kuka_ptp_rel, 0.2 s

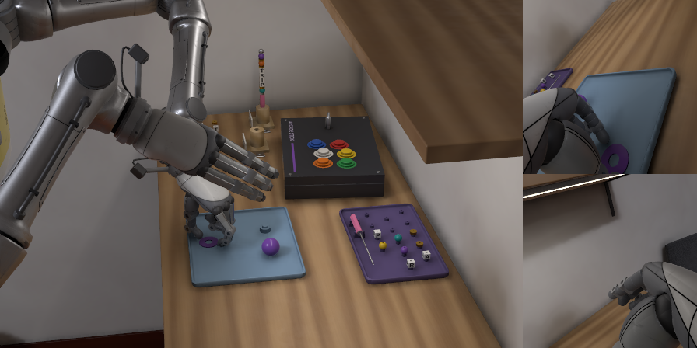R joints 20 77 17 132 -122 88 -72, 534 -351 1123, 60 45 -66, 61 -79 2, 104, tips 9 -10 133, 25 112 135, 7 113 135, -11 113 131. L joints 86 41 -103 118 -146 49 -95, 490 14 768, 2 -1 -100, -79 61 -2, 22, tips 15 -24 122, 17 -78 123, 7 -47 81, -11 -44 72. Torso joints 658. Base. Camera 487 -1433 1680, 7 88 -47, 100 -9 -2

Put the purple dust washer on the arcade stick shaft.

L: PTP_REL {A1 0.14, A2 0.17, A3 0.01, A4 0.17, A5 0.12, A6 -0.02, A7 -0.03}
L: GRIP(15.5)
L: SET_thumb({thumb_x 1.0, thumb_y -3.8, thumb_z -0.5})
L: SET_index({index_x 1.8, index_y 4.2, index_z -0.1})
